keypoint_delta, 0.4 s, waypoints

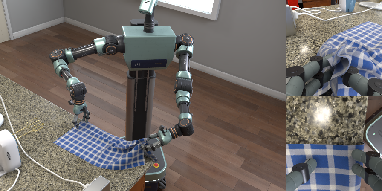R -301 1123 1333, 1 100 2, 50 -2 86, 50, tips 0 -34 146, 12 33 147, -12 33 147. L 63 1055 1093, -90 37 -24, -26 0 97, 0, tips 0 10 146, 12 -7 148, -12 -5 147. Camera 2061, 3 56 83, 100 -6 0

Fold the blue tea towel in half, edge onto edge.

R500509500502500505496500498t500500500i500500500m500501500 L500500500t500483492i500515493m500512494
